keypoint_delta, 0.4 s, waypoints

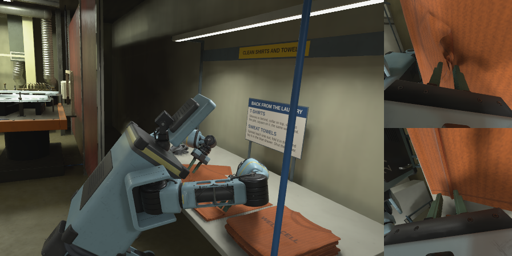R 170 566 1073, -54 78 -32, 67 63 39, 27. L 29 565 1517, -52 80 -30, 81 58 13, 26. Base. Camera 1404, 1 20 98, 100 -6 0

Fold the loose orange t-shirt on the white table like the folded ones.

R527473515508511504522512512 L527474512522512513508509503 B500500500
